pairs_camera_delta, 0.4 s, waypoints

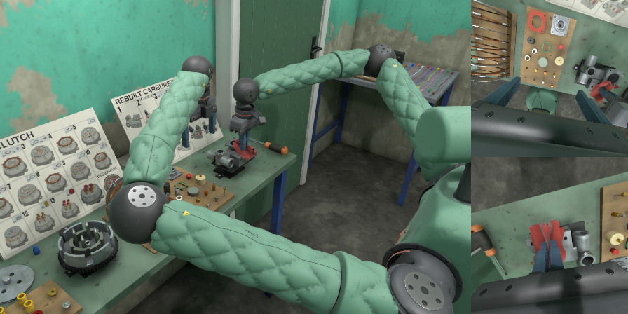R 30 -39 1383, -2 85 52, -62 40 -68, 5. L -113 -65 1198, -2 86 51, 61 -40 68, 110. Base. Camera 1626, 2 -86 -52

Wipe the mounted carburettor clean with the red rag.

R: position x=+19 y=-12 z=+24 rotation rx=+0.1 ry=-0.1 rz=+0.1 grip=-5 | L: position x=+0 y=+0 z=+1 rotation rx=-0.1 ry=+0.0 rz=+0.0 | base forward=+0 left=+0 turn_left=+0.0
